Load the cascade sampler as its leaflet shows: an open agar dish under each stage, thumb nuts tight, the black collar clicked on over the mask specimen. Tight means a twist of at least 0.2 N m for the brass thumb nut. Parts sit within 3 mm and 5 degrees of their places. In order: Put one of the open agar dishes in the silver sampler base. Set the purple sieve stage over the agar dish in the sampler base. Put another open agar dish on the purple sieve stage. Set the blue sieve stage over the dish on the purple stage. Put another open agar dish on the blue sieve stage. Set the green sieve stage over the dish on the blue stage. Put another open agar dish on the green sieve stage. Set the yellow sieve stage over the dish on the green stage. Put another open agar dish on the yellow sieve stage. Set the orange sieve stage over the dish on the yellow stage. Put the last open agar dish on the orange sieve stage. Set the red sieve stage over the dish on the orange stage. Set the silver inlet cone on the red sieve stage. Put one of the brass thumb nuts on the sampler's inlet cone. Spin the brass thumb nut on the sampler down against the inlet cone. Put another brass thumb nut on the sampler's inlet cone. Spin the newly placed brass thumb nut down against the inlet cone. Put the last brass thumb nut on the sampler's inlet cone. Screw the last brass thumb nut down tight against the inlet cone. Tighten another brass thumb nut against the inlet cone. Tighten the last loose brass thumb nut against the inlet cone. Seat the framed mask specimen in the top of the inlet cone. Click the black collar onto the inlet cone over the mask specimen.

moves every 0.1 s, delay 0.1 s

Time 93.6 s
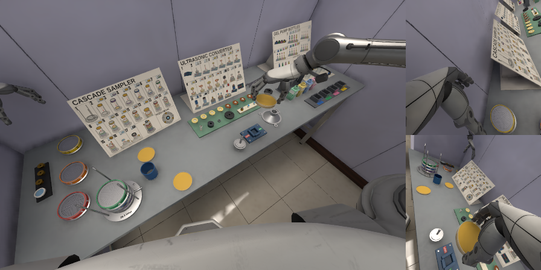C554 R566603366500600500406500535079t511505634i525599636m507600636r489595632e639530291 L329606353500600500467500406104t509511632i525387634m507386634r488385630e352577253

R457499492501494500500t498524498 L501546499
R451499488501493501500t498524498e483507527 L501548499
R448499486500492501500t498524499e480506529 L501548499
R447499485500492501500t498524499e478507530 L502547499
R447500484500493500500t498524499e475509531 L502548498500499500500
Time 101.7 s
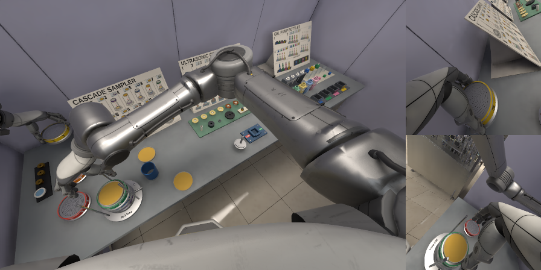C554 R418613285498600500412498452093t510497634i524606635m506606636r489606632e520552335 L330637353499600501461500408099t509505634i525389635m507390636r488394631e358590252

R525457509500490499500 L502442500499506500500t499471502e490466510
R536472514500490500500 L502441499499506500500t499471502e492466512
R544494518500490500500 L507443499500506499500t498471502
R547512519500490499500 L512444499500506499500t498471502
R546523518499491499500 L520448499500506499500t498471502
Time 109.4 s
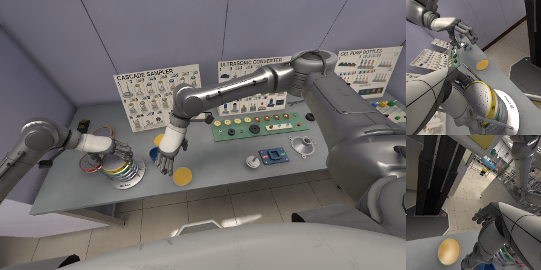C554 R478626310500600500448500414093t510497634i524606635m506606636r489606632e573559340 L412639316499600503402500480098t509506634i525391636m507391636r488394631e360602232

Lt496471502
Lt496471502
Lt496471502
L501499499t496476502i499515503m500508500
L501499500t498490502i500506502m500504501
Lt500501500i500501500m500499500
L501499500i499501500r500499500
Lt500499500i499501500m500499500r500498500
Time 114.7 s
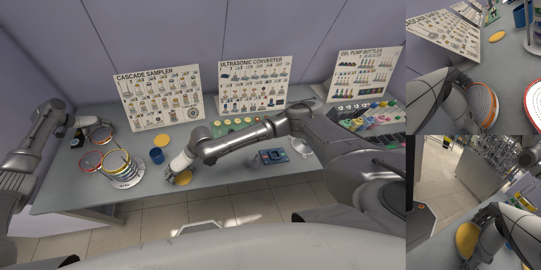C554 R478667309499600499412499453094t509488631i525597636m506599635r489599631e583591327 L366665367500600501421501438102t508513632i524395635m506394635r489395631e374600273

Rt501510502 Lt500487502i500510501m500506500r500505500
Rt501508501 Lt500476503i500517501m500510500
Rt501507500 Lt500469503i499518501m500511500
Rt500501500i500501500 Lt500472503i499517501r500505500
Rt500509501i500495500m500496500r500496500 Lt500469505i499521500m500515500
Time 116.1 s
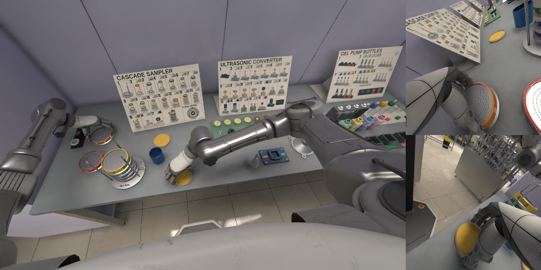C554 R478667309499600499412499453079t510501634i525595636m506596635r489592631e583591327 L366665367500600500421500438097t509511633i526398635m506397635r489401631e374600273

R501490499t500523500i499487500 L501491498t500464504i498521500
R501478499t500523500 L501481498t500465504
R501463499500501500500t500523500r500497500 L501466499t501465504
R501451499500503500500t499523500 L502453499t501465504
R501444498500504500500t499523500r500498500e505467512 L502446499t501465504
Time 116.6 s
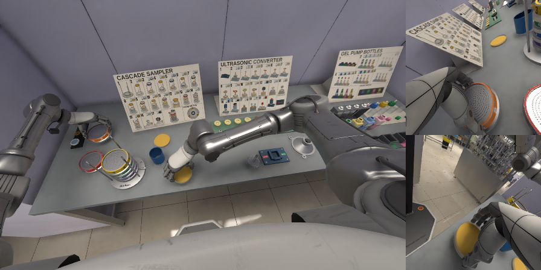C554 R478658309499600499411499454079t510500634i525595636m506596635r489590631e585587329 L366658367500600500421500438097t509511633i526398635m506397635r489401631e372598271

R501443499500505500500t499524500r500499500 L502446499t501465504
R499444499499506500500t499524500 L501447500t501465504
R497444500499506500500t499523500m501491499 L501447500t501465504
R491445500500505500500t499523500 L502447499t501465504
R483448500500505500500t499523500 L502447499t501465504
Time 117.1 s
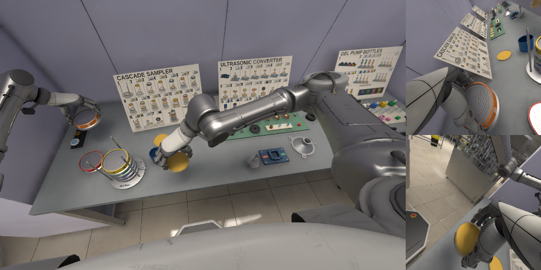C554 R477628309498600499407498462079t510500634i525594636m506596635r489590631e587571334 L366631367500600501421500438097t509511633i526398635m506397635r489401631e365589269

R473454501500506500500t499523500m500491499 L501448499t501465504
R464461502500506500500t499523500 L501450499t501465504
R456471503500506500500t499523500 L500458499t501465504
R451480503500506500500t499523500 L501470499t501465504i497521500
R448488503500506500500t499523500 L501483499t501465504
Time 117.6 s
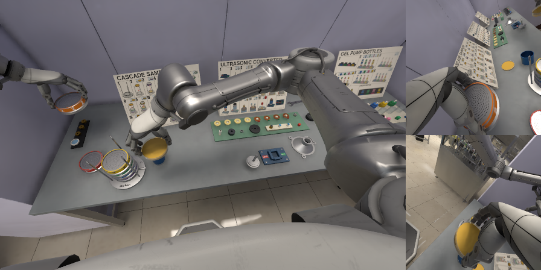C554 R460606311499600500404499473079t510500634i526594636m507596635r489590631e570558340 L366605367500600501421500438097t509511633i526398635m506397635r489401631e361579272

R446494504500506501500t499523500 Lt501466504
R445498504500506501500t499523500 L502497499t501466504
R446499504501506501500t499523500 Lt501466504
R447502504501506502500t499523500 Lt501466504
R448506504501506502500t499523500e451504488 Lt501466504
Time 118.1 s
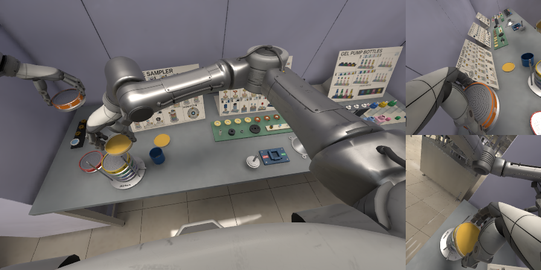C554 R429603314500600499401500484079t510500634i526594636m507596635r489590631e542557340 L366601367500600500421500438097t509511633i525398635m506397635r489402631e361577272

R460521503501505501500t499523500e462511488 Lt501466504
R475536501502504501500t499523500 Lt501466504
R489539501t498523500r501498500 Lt501466504
R498531500501501502500t498523500 Lt500466504
R502519500t498523500 Lt500466504
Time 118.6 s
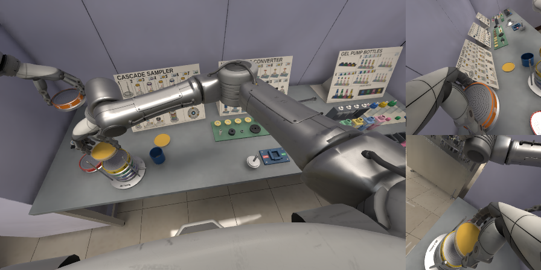C554 R413615315500600499400500491079t510500634i526594636m507596635r489590631e526563335 L367601367500600501421501438097t509511633i525398635m506397635r489402631e362577272

Rt498523500r500499500 Lt500466504
Rt498523500 Lt500466504
Rt498523500 Lt500466504
R502500499t498523500 L501498499t500466504
Rt498523500 Lt500466504
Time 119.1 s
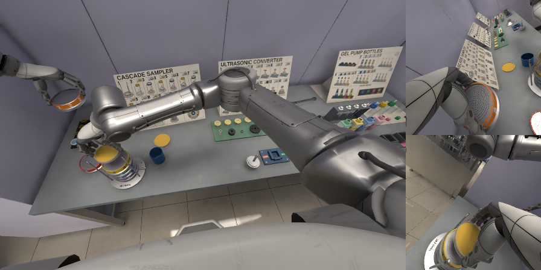C554 R413620315499600500400499491079t510500634i526594636m507596635r489590631e526567334 L366601367500600501421501438097t509511633i525398635m506397635r489402631e361577272

R502499499t498523500 Lt500467504
Rt498523500 Lt500467504
R501503499t498523500 Lt500467504
R501514499t498523500 Lt500467504
R501523499t498523500 Lt500467504
R501526499t498523500 Lt500467504
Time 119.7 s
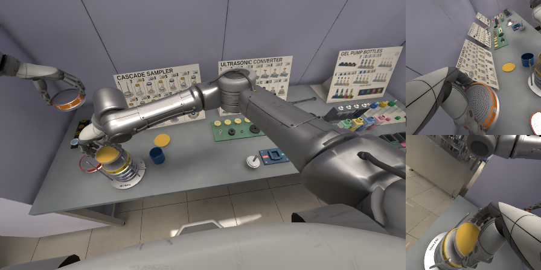C554 R413623316499600500400499491079t510500634i526594636m507596635r489590631e526569334 L366601367500600501421501438097t509511633i525398635m506397635r489402631e361577272

R501523498t498523500 Lt500467504
R501517498t498523500 Lt500467504
R501510499t498523500 Lt500467504
Rt498523500 Lt500467504
R502500499t498523500 Lt500467504
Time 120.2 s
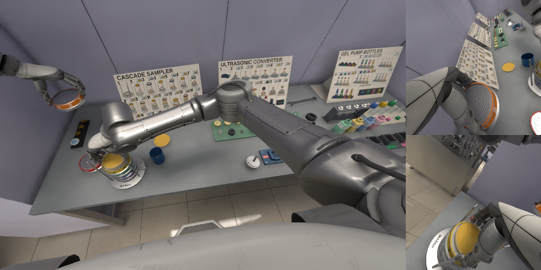C554 R412634315499600500400499491079t510500634i526594636m507596635r489590631e525576331 L366601367500600501421501438097t509511633i525398635m506397635r489402631e361577272

Rt498523500 Lt500467504
Rt498523500 Lt500467504
Rt499514501i499492500m500494500 Lt500467504
Rt500502500i500499500m500499500r500499500 Lt500467504
Rt500499500i500501500m500501500r500501500 Lt500468504i498522500
Lt500468504
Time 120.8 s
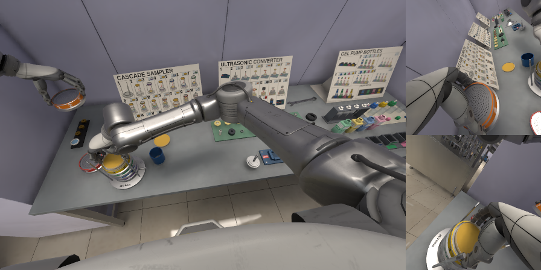C554 R413634315499600500400499491081t510499634i526595636m507596636r489590631e526577331 L366601367500600501421501438097t509511633i525398635m506397635r489402631e361577272

Rt500500501i500501500m500501500r500502500 Lt500468504
Ri500501500m500501500r500502500 Lt500468504
Rt499497500i500504500m500504500r500505500 Lt500468504
Rt499496500i499508500m500507500r500507500 Lt500468504
Ri499508500m500507500r500510500 Lt500468504
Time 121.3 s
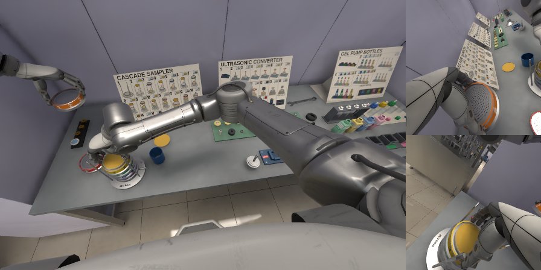C554 R413634315499600500400499491087t510496634i526599636m507600636r489595631e526577331 L366601367500600501421501438097t509511632i525398635m506397635r489402631e361577272

Rr500510500 Lt499468504
Rt500501500 Lt499468504
Lt499468504
Rt500502500 Lt499468504
Lt499468504
Lt499468504
R501494499 Lt499468504r501504501
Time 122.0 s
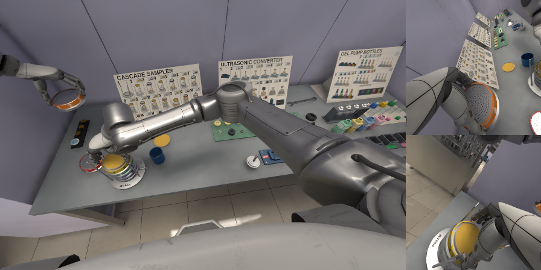C554 R413634315499600500400499491093t510496634i525605636m507605636r489606631e526577331 L366601367500600501421501438097t509511632i525398635m506397635r489402631e361577272

R501483499 Lt499468504
R501469499 Lt499468504
R502455499e498469508 Lt499469504r501503500
R504448502500502500500 L504498496t499469504r501502500
R508448508500507500500 L511498488500502501500t499469504
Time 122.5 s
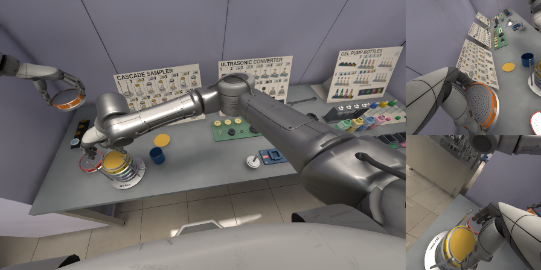C554 R413622316498600500400498491093t510496634i525605636m507605636r489606631e526569334 L366601367500600500421501438097t509511632i525398635m506397635r489402632e361577272

R515461517500511500500 L520498479500505500500t499469504e494504486
R524488529500514499500 L529498470500508500500t499469504
R531510539500516499500 L535498463500509500500t499469504
R534520543500517499500 L538499460499510500500t499469504
R533521542500516500500 L537499460499510499500t499469504i497522500
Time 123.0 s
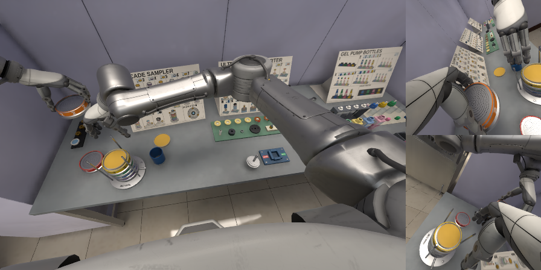C554 R422610328499600500401499512093t510496634i525605636m507606636r489606631e536562338 L377601355499600501416500446097t509511632i525398635m506397635r489402632e358580262

R532522542500516500500 L537499459499510499500t499469504
R532521541500517499500 L537500459499510499500t499469504
R532521541500517499500 L537499459499510499500t499469504
R530519538501515499500e521510499 L537499459498510499500t499469504
R524515529501512500500 L538499459498510499500t499469504
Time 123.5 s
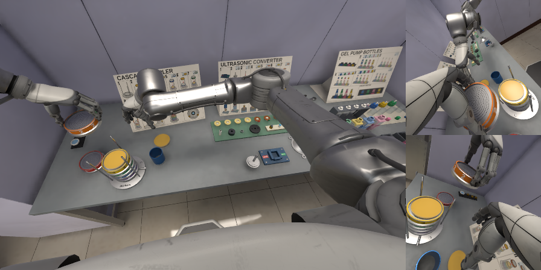C554 R438621351500600499409500542093t510496634i525605636m507606636r489606631e551571338 L396601334499600501407500462097t509511632i525398635m506397635r489401632e354584249

R516509519501508500500 L535505462499510500500t499469504
R508504508 L530518468499510500500t499469504
L522528476499509499500t499469504
R501499499500500500500 L511528487t499469504
L504520495t499469504
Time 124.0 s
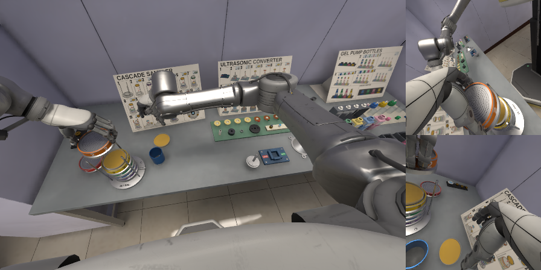C554 R445626360500600500415500553093t510496634i525605636m507606636r489606631e556574338 L412608317499600501402499479097t509511632i524398635m506397635r489401632e354588241

L502509499t499469504
Lt499469504
Lt499469504
Lt499469504
Lt499470504
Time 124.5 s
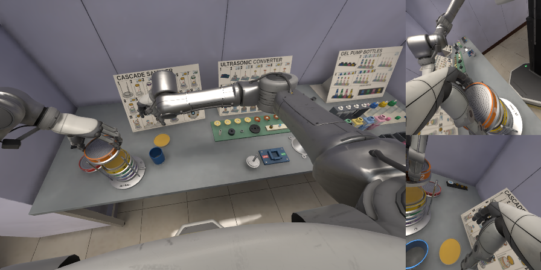C554 R446626360500600500415500553093t510496634i525605636m507606636r489606631e556574338 L413614316500600500402500480097t509511632i524398635m506397635r489401632e355591239

Lt499470504
L501502499t499470504i498522500
L502511499t499470504
L502521500501500501500t499470504
L503530500502500501500t499470504e510519494
L503532499502500501500t499469504m501513499e511521492
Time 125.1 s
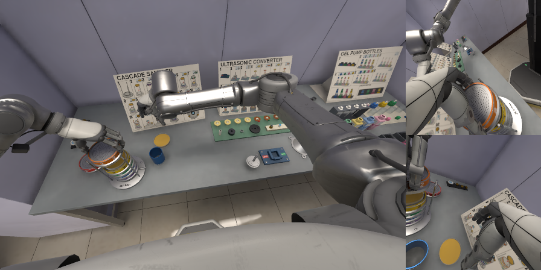C554 R446626360500600500415500553093t510496634i525605636m507606636r489606631e556574338 L413621316499600501402499480097t509512632i525399635m506398635r489402632e356594237

R501499499 L503526499t499469504
L502518499t498470504
L501512499t499470504
L501507499t499470504
L501502499501500500500t499469504
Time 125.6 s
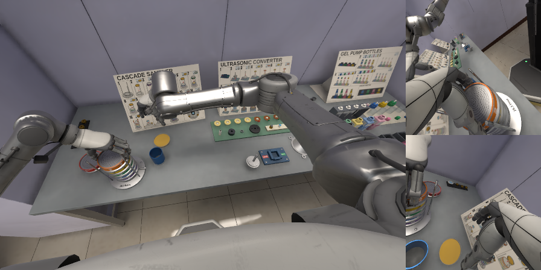C554 R445626360500600500415500553093t510496634i525605636m507606636r489606631e556574338 L413633316499600502402499480097t509512632i525399635m507398635r489402632e360601234

Lt499469504
Lt499469504
Lt499470504
Lt499470505
Lt499469505
L502499499t499468505
L503499500t499468505m500512500
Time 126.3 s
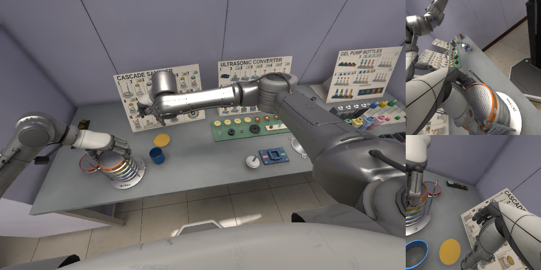C554 R445626360500600500415500553093t510496634i525605636m507606636r489606631e556574338 L413633316499600502402499480098t508513632i525399635m507398635r489402632e360602234

Lt499469505
Lt499468505
Lt499468505
Lt499468505
L501500499t499473505i498518501m500510500
L502500499t500489503i499507501m500504500r500501500
Lt500501500i500499500m500499500r500499500
hold
Li500499500m500499500r500499500
L502499499t500499500i500499500m500499500r500498500
Lt500502499i500498500m500498500r500497500
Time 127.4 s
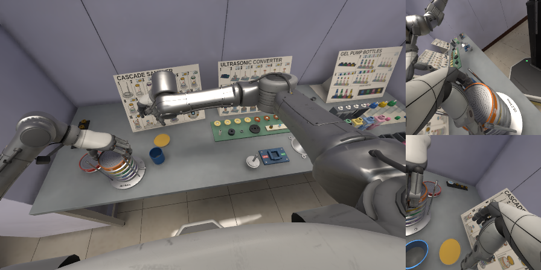C554 R445626360500600500415500553093t510496634i525605636m507606636r489606631e556574338 L414633316499600502402499480103t508516631i525398635m506397635r489401632e360602234

Lt500504496i500494500m500493500r500493500
Li500492500m500490499r500490500
Lt500500499i500491499r500488499
R501503499500499500500t499496500i500504500m500504500r500505500 L501495499t500499500i500494498m500495499r500491498
R501512499500495500500i500505500m500505500 L501486499t500503499i500494496m500494497r500491496
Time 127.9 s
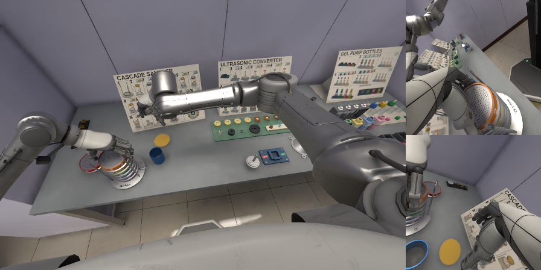C554 R445626360500600500415500553093t510496634i525605636m507606636r489606631e556574338 L414633316499600502402500480104t508519628i525388635m506387635r489389632e360602234

R501524499500490500500 L501473500t499508497i500488493m500491495r500491495
R502535499501486501500t500498500 L501459500t499511496i500485491m500490493r500490494
R503542499501484501500 L499450500t499510493i500489493m500490493r500491494
R503544499500483501500 L495448501t499505497r500493495
R502541499500485501500 L485455503499501500500t500504498e491477514
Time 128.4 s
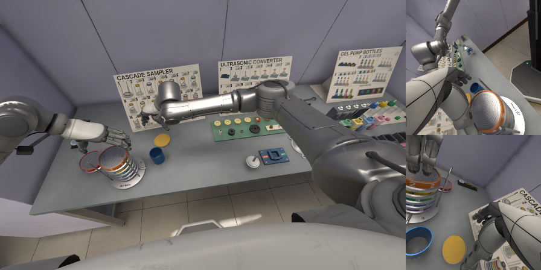C554 R446638360500600501408500538103t509492633i525611635m507610636r489611632e556579336 L414620317499600503402499480104t507526625i525374627m506376628r489376625e356594238

R501532498500491501500 L469470507t500503499
R501521499500496501500e495507497 L456485510
R501509499e497502499 L451496511499501500500t500498501
L450503512t500497501
L452510512500501500500
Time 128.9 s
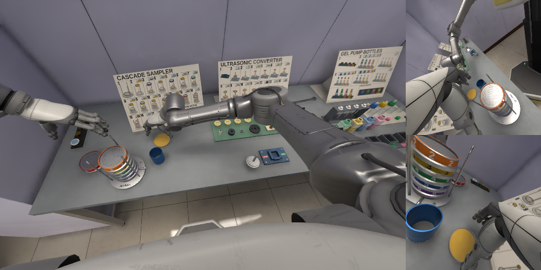C554 R446656360499600500402499520103t509491634i525610636m507610636r489611632e554583335 L396604321499600502402500482104t506529624i525371625m506371625r489371621e352584240

L454518511500501501500
L459528509499501501500
L466536508
L475544506
L483548504500501502500
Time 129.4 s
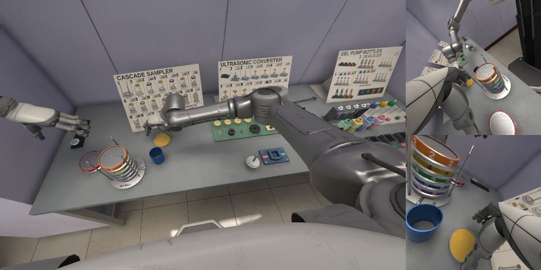C554 R446655360499600500402499521103t509491634i525610636m507610636r489611632e555583335 L373616327501600501401501483104t507526626i525371625m506371625r489371621e353585242

L491551501
L496552500500501501500
L500553499500501501500
L501548499
L502536499
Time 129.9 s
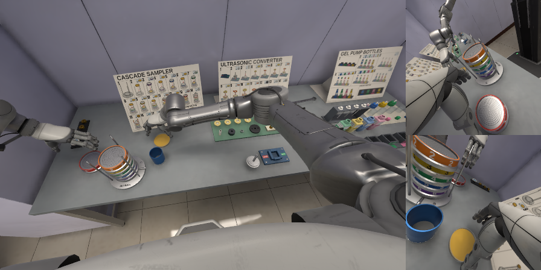C554 R446655360499600500402499521103t509491634i525610636m507610636r489611632e555583335 L368640328501600500401501485104t507526626i525371625m506371625r489371621e358596243

L502523498
L502510498
hold
hold
R501507499 L498506498500501500500t500497501i500505503m500503502r500503502
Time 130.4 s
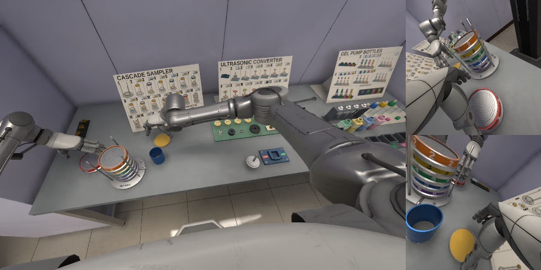C554 R446655360499600500402499521103t509491634i525610636m507610636r489611632e555583335 L368654328500600500401500485104t507526626i525371625m506371625r489371621e361600243

R501516499501499500500 L496515496t501493502i500508505m500506504r500507505
R500521499 L497519497t501490504i500511506m500509506r500510507
R501520499 L499519498t501489506i500511507m500510507r500511507
R502516499 L501515499t501491505i500511506m500511506r500511505
R501510498 L502510499t500496502i500511504m500511504r500511503
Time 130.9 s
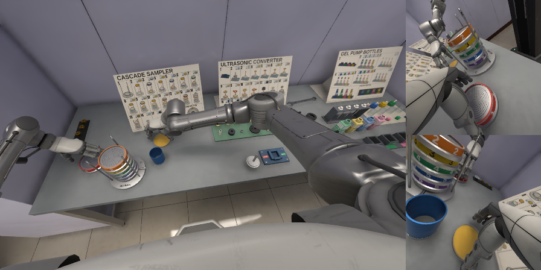C554 R446664360499600501402499520103t509491634i525610636m507610636r489611632e553588333 L366662327500600500401500486104t508517630i525382632m506380631r489381628e363602244

R501504499 L502504499i500504501m500511502r500511501
Lt500497501i500498499m500509500r500507501
Lt501493502m500501500r500505500
Lt501490501m500498500r500502500
Lt500491502i499510502m500504500r500503500
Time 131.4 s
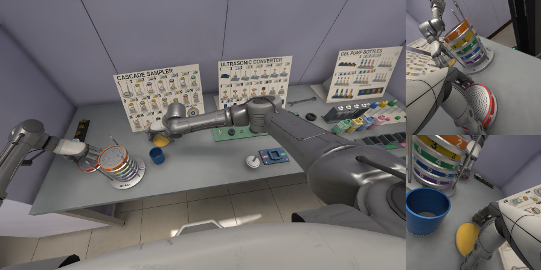C554 R446667360499600501402499520103t509491634i525610636m507610636r489611632e552590332 L366665327500600500401500486104t509511633i525387634m506393635r489395631e363604245

Lt499482503i499517504m500512501r500504501
Lt499473503i499521503m500516500r500507501
Lt499471503i499515502m500514500
L500499499t500468503i499516501m500515499
Lt500468504m500515500
Lt499468503i499515501
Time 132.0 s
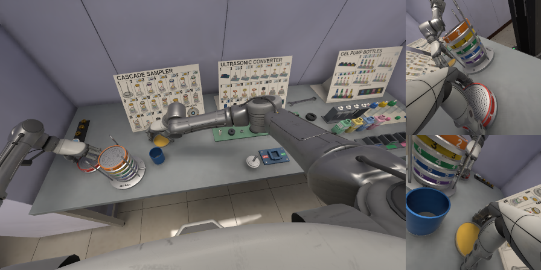C554 R446667360499600501402499520103t509491634i525610636m507610636r489611632e552590332 L366665327500600500401500486097t509508633i525396636m506394635r489397632e363604245

Lt499467503
Rt501504500i500499500m500497500r500497500 Lt499467503i499514501
Rt501507500i500495500m500494500r500494500 Lt499467503
Rt502509500i500492500m500491500r500491500 Lt499468503
Rt502510500i500491500m500490500r500490500 Lt499468503
Rt501505500i500491500m500495500r500496500 Lt499468503
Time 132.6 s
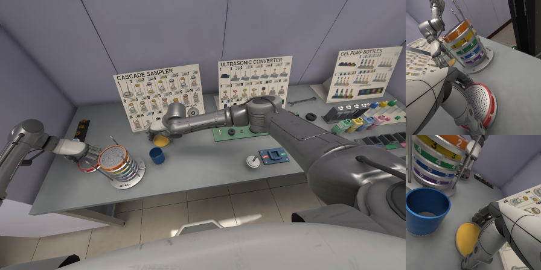C554 R446667360499600501402499520093t510497634i525606636m507606635r489606631e552590332 L366665327500600500401500486097t509508634i525396636m506394635r489397632e363604245

Rt500501500i500497500m500500499r500496500 Lt499468503
Rt500503501i500502500r500497500 Lt499468503
Rt501512501i500499500m500498500 Lt499468503
Rt501519500i499493500m500495500 Lt498468503
Rt501522499i499488500m500492500 Lt498468503
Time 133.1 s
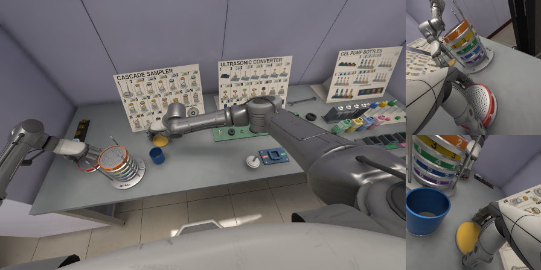C554 R446667360499600501402499520082t511503634i525601636m507602635r489597631e552590332 L366665327500600500401500486097t509508634i525396636m506394635r489397632e363604245

Rt501520499m500491500 Lt498468503r501505500
Rt500519499i499487501m500490500r500499500 Lt498468503
Rt500519499 Lt498468503
Rt500520499 Lt498468503
Rt500520499i500489501m500492500 Lt498468503r500506501
R501493499t500521499 L501493499t498468503
R501483499t500521499 L501482499t498468503
R501468499t500520499 L501471499500498500500t498468503r501505500
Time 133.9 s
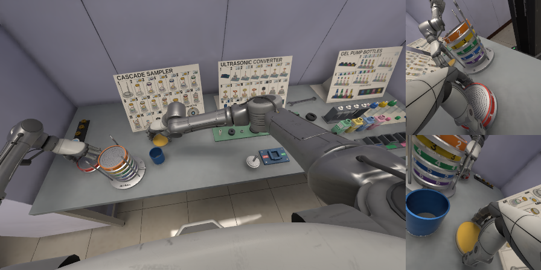C554 R446665360499600501402499520079t511505634i525600636m507602635r489596631e553589332 L366663327500600500401500486097t509508634i525396636m506394635r489397632e363603244

R501455498500499500500t500520499i499488500m499491500 L502464499500494500500t498468503
R502447498500497500500t500520499e504464514 L501464498500489500500t498468503
R501445498499496500500t500520499e503459514 L499468496500485500500t497468503
R500445499499495500500t500520499e501459512 L498472494500483499500t497468503i498514502
R499444498500495500500t500521499e500461510 L497473493501482499500t497469503
